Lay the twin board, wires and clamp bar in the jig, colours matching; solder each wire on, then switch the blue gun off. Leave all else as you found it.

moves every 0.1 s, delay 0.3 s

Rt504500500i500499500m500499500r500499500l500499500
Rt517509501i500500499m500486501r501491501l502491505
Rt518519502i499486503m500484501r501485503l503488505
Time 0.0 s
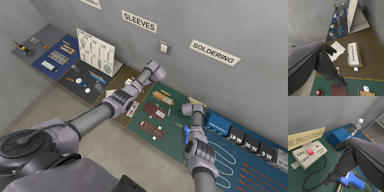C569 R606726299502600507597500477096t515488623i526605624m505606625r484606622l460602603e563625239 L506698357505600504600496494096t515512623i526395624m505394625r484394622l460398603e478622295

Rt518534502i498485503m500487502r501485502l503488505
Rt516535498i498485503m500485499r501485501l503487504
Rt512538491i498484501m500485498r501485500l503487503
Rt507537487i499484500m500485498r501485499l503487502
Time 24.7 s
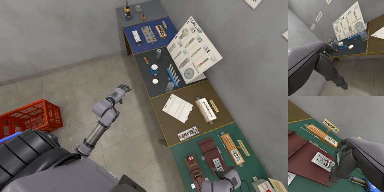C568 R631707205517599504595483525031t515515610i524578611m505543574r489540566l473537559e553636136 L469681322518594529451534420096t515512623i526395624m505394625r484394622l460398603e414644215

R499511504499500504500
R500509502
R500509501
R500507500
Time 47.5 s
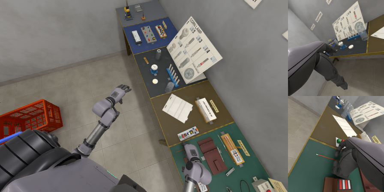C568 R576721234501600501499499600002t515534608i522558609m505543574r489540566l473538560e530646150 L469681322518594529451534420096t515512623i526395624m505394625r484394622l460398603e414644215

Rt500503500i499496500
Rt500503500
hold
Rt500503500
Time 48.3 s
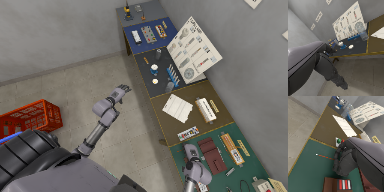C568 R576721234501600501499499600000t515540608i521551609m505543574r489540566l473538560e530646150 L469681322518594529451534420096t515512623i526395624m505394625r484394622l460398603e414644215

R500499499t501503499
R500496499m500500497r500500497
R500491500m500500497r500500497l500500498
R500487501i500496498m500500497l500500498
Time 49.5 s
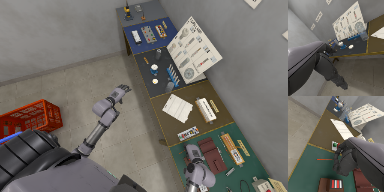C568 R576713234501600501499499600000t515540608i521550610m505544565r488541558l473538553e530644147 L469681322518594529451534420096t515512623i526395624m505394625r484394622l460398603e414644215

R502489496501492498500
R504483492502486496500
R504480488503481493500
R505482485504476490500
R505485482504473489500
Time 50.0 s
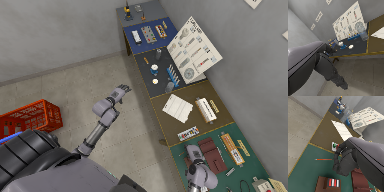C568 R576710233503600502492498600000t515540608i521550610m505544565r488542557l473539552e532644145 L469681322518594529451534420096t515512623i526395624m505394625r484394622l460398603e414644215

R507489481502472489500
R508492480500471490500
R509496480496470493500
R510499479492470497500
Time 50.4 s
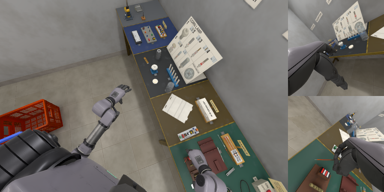C568 R579703226516598510458498591000t515540608i521550610m505544565r488542557l473539552e543637135 L469681322518594529451534420096t515512623i526395624m505394625r484394622l460398603e414644215

R511502481489472502500
R511505482488473506500
R511509483487474509500
R511512483487474510500
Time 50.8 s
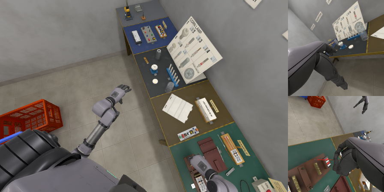C568 R583701218519597511424508564000t515540608i521550610m505544565r488542557l473539552e559629129 L469681322518594529451534420096t515512623i526395624m505394625r484394622l460398603e414644215

R508516486490477509500
R506519489493482507500
R502519493495489504500
R501516497
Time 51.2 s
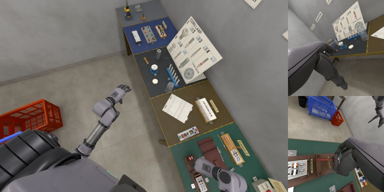C568 R587705210506600499405506531000t515540608i521550610m505544565r488542557l473539552e568632139 L469681322518594529451534420096t515512623i526395624m505394625r484394622l460398603e414644215

R500510500499499500500
R500504500
hold
hold
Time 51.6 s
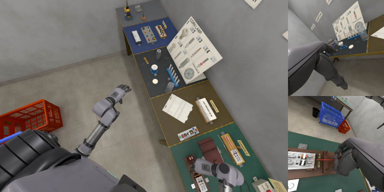C568 R588712207502600495402502517000t515540608i521550610m505544565r488542557l473539552e566639149 L469681322518594529451534420096t515512623i526395624m505394625r484394622l460398603e414644215

hold
R500503500
R500505500
R500506501
R501506501
hold
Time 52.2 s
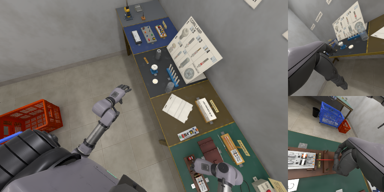C568 R588713207502600495402503517000t515540608i521550610m505544565r488542557l473539552e565639150 L469681322518594529451534420096t515512623i526395624m505394625r484394622l460398603e414644215

hold
hold
Rt500502499i500498499
Rt501500500i500499500
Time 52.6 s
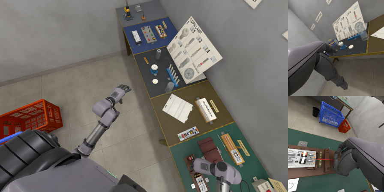C568 R588715208502600494402503517000t515540608i521550609m505544565r488542557l473539552e564640151 L469681322518594529451534420096t515512623i526395624m505394625r484394622l460398603e414644215

Rt500499500i500501500
hold
Rt500498500i500502500
Rt500497500i500504500m500500502r500500501l500500501
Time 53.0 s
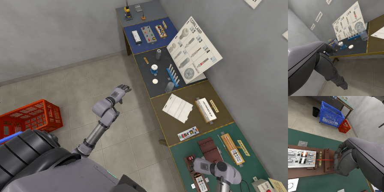C568 R588715208502600495402503517000t515540608i521550610m505544565r488542557l473539552e564640151 L469681322518594529451534420096t515512623i526395624m505394625r484394622l460398603e414644215

Rt500494500i501508500m500499505r500499505l500499504
Rt500493500i501508500m500500506l500499505
Rt500496500i501506500m500500506r500499505l500499505
Rm500500505r500499504
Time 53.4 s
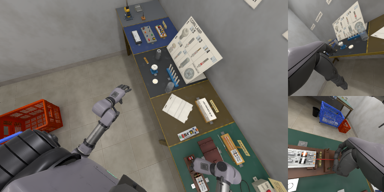C568 R588715208502600495402503517000t515538608i521552610m505544565r488542557l473539553e564640151 L469681322518594529451534420096t515512623i526395624m505394625r484394622l460398603e414644215

Rl500500502
Rr500500502
hold
R500499500r500500501
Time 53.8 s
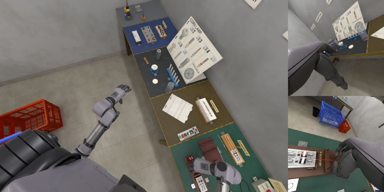C568 R588715208502600495402503517005t515532608i522560609m505544572r489540564l473537558e564640151 L469681322518594529451534420096t515512623i526395624m505394625r484394622l460398603e414644215

R500496500
R500492500
R500485501
R501478503
R501476504
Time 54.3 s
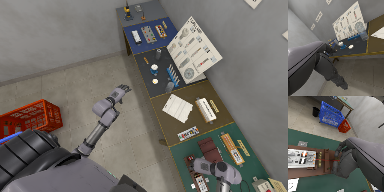C568 R588715208502600495402503517005t515532608i522560609m505544574r489540566l473538559e564640151 L469681322518594529451534420096t515512623i526395624m505394625r484394622l460398603e414644215

R501479504
R500486503
hold
hold
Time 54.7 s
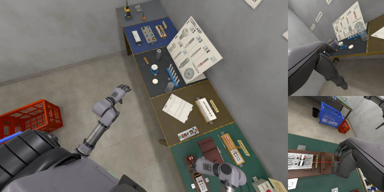C568 R588707209502600495402503517005t515532608i522560609m505544574r489540566l473538559e568637148 L469681322518594529451534420096t515512623i526395624m505394625r484394622l460398603e414644215

R500500500
hold
R503499501500502500500
R507498502500505499500
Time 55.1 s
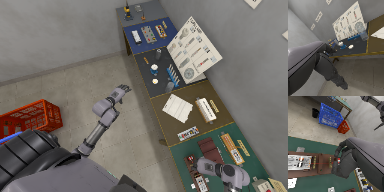C568 R588703210502600495402503517005t515532608i522560609m505544574r489540566l473538559e570636146 L469681322518594529451534420096t515512623i526395624m505394625r484394622l460398603e414644215

R512497503501511498500
R516497504501517497500
R519498504502523495500
R519498505504526493500
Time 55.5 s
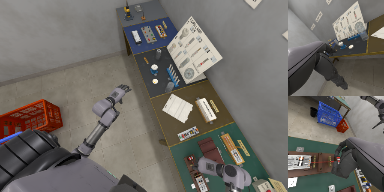C568 R590703210503600494403504522005t515532608i522560609m505544574r489540566l473538559e571635146 L469681322518594529451534420096t515512623i526395624m505394625r484394622l460398603e414644215

R518498505505528492500
R517499505506529492500
R515500504507529492500
R514500504507529492500
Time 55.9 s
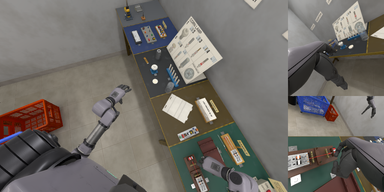C568 R598702212509600496416509553005t515532608i522560609m505544574r489540566l473538559e576628140 L469681322518594529451534420096t515512623i526395624m505394625r484394622l460398603e414644215

R513500503508529493500
R514500504508529493500
R513500504508528493500
R513500504509529494500
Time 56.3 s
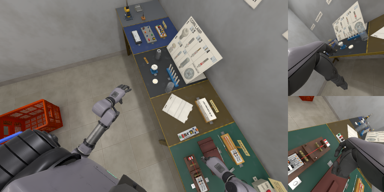C568 R605701214518598499446511583005t515532608i522560609m505544574r489540566l473538559e577620131 L469681322518594529451534420096t515512623i526395624m505394625r484394622l460398603e414644215

R513500504509529495500
R513501504509529496500
R513501504509530498500
R513501504508530499500
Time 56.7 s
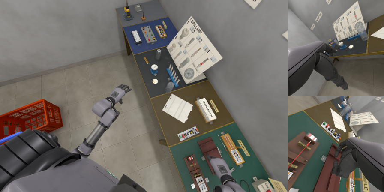C568 R611701216526597501485503599005t515532608i522560609m505544574r489540566l473538559e569621126 L469681322518594529451534420096t515512623i526395624m505394625r484394622l460398603e414644215

R514500504507529500500
R515500505507530501500
R515501505506531502500
R515501505505530503500
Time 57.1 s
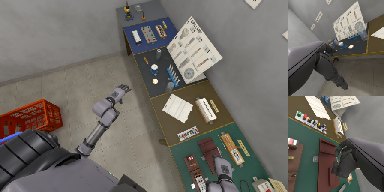C568 R616701217528596501526491596005t515532608i522560609m505544574r489540566l473538559e558629129 L469681322518594529451534420096t515512623i526395624m505394625r484394622l460398603e414644215

R516501505504530503500
R516502504503530503500
R516503505502531504500
R517504505502530504500
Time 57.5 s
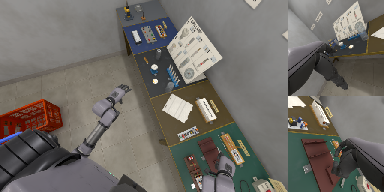C568 R623701219523597498564486575005t515532608i522560609m505544574r489540566l473538559e551636136 L469681322518594529451534420096t515512623i526395624m505394625r484394622l460398603e414644215

R518505506501530503500
R519507506500530503500
R518509506500528502500
R518511505500527501500
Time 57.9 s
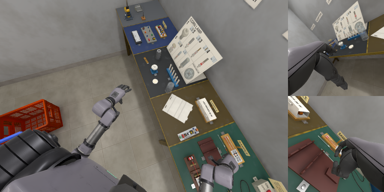C568 R629703221516599493591488540005t515532608i522560609m505544574r489540566l473538559e550643148 L469681322518594529451534420096t515512623i526395624m505394625r484394622l460398603e414644215

R515511504500522500500
R511510504500515500500
R506507502500508500500
hold
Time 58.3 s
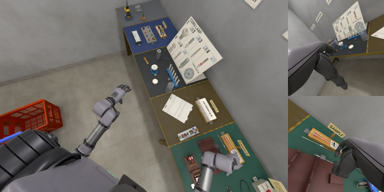C568 R637707223509599489600491502005t515532608i522560609m505544574r489540566l473538559e553648165 L469681322518594529451534420096t515512623i526395624m505394625r484394622l460398603e414644215

R501501500
hold
hold
hold
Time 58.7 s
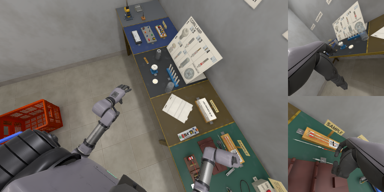C568 R639709224508599489599491491005t515532608i522560609m505544574r489540566l473538559e555649172 L469681322518594529451534420096t515512623i526395624m505394625r484394622l460398603e414644215

R500504501500502503500
R501509502500505507500
R502514504501507511500
R502516505501507512500
R500516503500506510500
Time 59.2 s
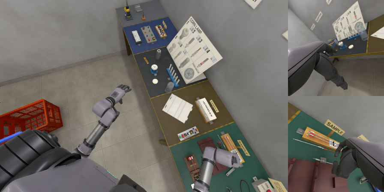C568 R639710224507599488599492490005t515532608i522560609m505544574r489540566l473538559e556649173 L469681322518594529451534420096t515512623i526395624m505394625r484394622l460398603e414644215

R500513502500504506500
R499512501
R500511500
R500507500500500501500
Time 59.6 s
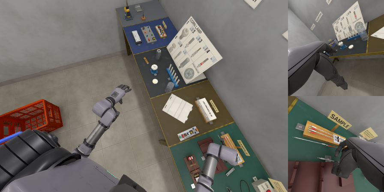C568 R639716226491599489598507481005t515532608i522560609m505544574r489540566l473538559e561648180 L469681322518594529451534420096t515512623i526395624m505394625r484394622l460398603e414644215

hold
R499503499500500500500t501500502
R499503499
Ri500499500
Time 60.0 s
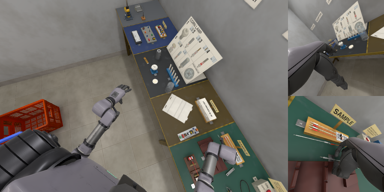C568 R639720226488599490597510479005t514532607i522560609m505544574r489540566l473538559e562648183 L469681322518594529451534420096t515512623i526395624m505394625r484394622l460398603e414644215

Rt501504502i500495500
hold
Ri499495500
Ri500495500
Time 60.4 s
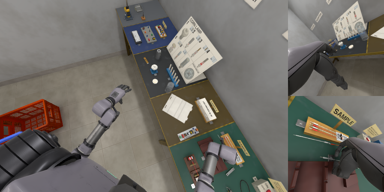C568 R639720226488599490597510479005t514532607i522560609m505544574r489540566l473538559e561648183 L469681322518594529451534420096t515512623i526395624m505394625r484394622l460398603e414644215

Rt501501501i500495500
Rt501501501
Rt501502502i500498500
Rt500502502
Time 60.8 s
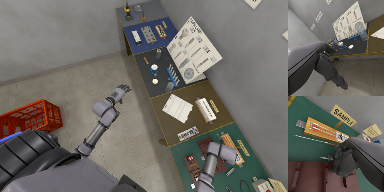C568 R639720226488599490597510480000t515536607i521553610m505544574r489540566l473538559e561648183 L469681322518594529451534420096t515512623i526395624m505394625r484394622l460398603e414644215

R499500499t500502502
R499496499t500503502
R499491499t500503501
R500486499t500499500i500499499
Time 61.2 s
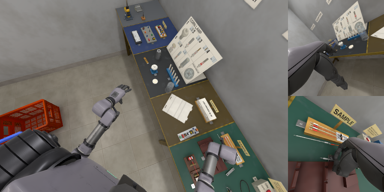C568 R639720226488599490597510479000t515539607i521550610m505544574r489540566l473538559e562648183 L469681322518594529451534420096t515512623i526395624m505394625r484394622l460398603e414644215

R500484499t501502499i500496498m500500499r500500499l500500499
R500484500m500500497r500500497l500500498
R500489501t501504498i500495497l500500497
Rt500502499i500497498m500500497r500500497
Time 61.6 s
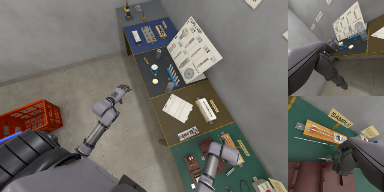C568 R639715226488599490597510479000t515539609i521551610m505544574r489540566l473538559e562648181 L469681322518594529451534420096t515512623i526395624m505394625r484394622l460398603e414644215

Rm500500497r500500497l500500498
Rm500500497r500501498l500501498
R501501499l500501499
R502503494500501500500t500499499i500501499m500500501r500500501l500500501
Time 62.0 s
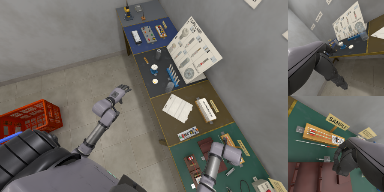C568 R639712226488599490597510479000t515540608i521550610m505544570r489540563l473538556e562648179 L469681322518594529451534420096t515512623i526395624m505394625r484394622l460398603e414644215

R503505488t501495500i501507500m500500504r500499503l500499503
R504508482499502500500t500492500i501511500m500500506r500499505l500499504
R504511479t500494501
R503512484500501499500l500500502
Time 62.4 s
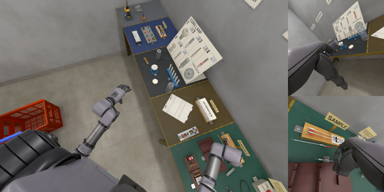C568 R639713224488599490597510479000t515539608i521551609m505544569r489541562l473538556e562647179 L469681322518594529451534420096t515512623i526395624m505394625r484394622l460398603e414644215

R501511492500501499500
R500510497
R500509500
R500506500
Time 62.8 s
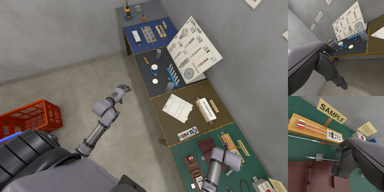C568 R641717217488599489597509477005t515532609i522561609m505544574r489540566l473537559e563647175 L469681322518594529451534420096t515512623i526395624m505394625r484394622l460398603e414644215

hold
hold
Rt501505501i500497500
Rt501506501i500495500
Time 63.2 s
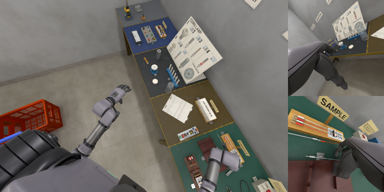C568 R641719217488599489597509476005t514532608i522561609m505544574r489540566l473538560e563647176 L469681322518594529451534420096t515512623i526395624m505394625r484394622l460398603e414644215

hold
Ri500495500
Ri500495500
Ri499495500
Rt500502501i499496500
hold
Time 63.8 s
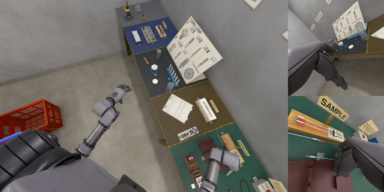C568 R641719217488599489597509476000t515537607i522556610m505544574r489540566l473538560e563647176 L469681322518594529451534420096t515512623i526395624m505394625r484394622l460398603e414644215

R500501499t500502501i500499500
R499497499t501503501
R499493499
R500488499t500501500
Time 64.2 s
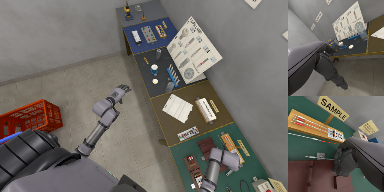C568 R641719217488599489597509476000t515538607i521551610m505544574r489540566l473538560e563647176 L469681322518594529451534420096t515512623i526395624m505394625r484394622l460398603e414644215

R500485500t501502499i500496498m500500499r500500499l500500499
R500483500t501503498i500494497m500500497r500500497l500500497
R500487500
Rt501504498m500500497r500500497
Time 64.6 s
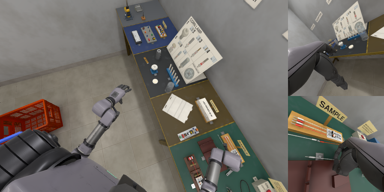C568 R641717217488599489597509476000t515540609i521551610m505544574r489540566l473538560e563647174 L469681322518594529451534420096t515512623i526395624m505394625r484394622l460398603e414644215

R500499500i500496497m500500497r500500497l500500498
R500500500m500500497l500500498
Rm500500497r500500497l500500498
R501500500501498500500m500500497l500500498
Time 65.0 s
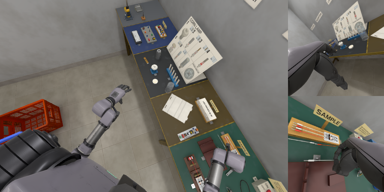C568 R641711217488599489597509476000t515540608i521549610m505544571r489540563l473538557e563646172 L469681322518594529451534420096t515512623i526395624m505394625r484394622l460398603e414644215

R501501499502494500500
R501501498503490499500m500500497r500501498l500501498
R501501498504487499500
R501502498506485499500
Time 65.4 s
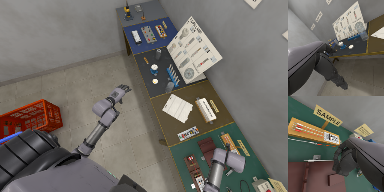C568 R641711217488599490597509477000t515540608i521549610m505544567r489540560l473538554e564646172 L469681322518594529451534420096t515512623i526395624m505394625r484394622l460398603e414644215

R502502498506484498500m500501500r500502499l500501499
R502503498506484498500
R502503498506484499500
R503504498506484499500
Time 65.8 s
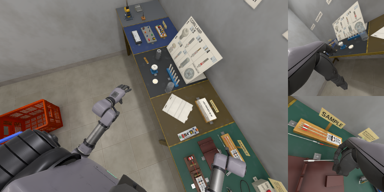C568 R641712217491599493599509495000t515540608i521549610m505544564r488541558l473538553e564645164 L469681322518594529451534420096t515512623i526395624m505394625r484394622l460398603e414644215

R503505498506484498500
R502507498505486499500
R501509498503491499500
R501510499502495499500
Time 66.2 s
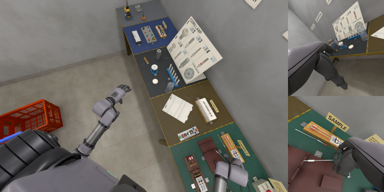C568 R642713216494600499598506519000t515540608i521549610m505545565r488543557l472539552e565642156 L469681322518594529451534420096t515512623i526395624m505394625r484394622l460398603e414644215

R499512500
R499509501501499500500
hold
hold
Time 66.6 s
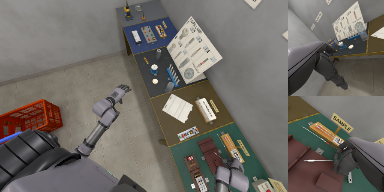C568 R643717215495600503594503533000t515540608i521549610m505545565r488543557l472539552e565641153 L469681322518594529451534420096t515512623i526395624m505394625r484394622l460398603e414644215

hold
hold
Rt500502499i500498499
Rt500499500i500499500
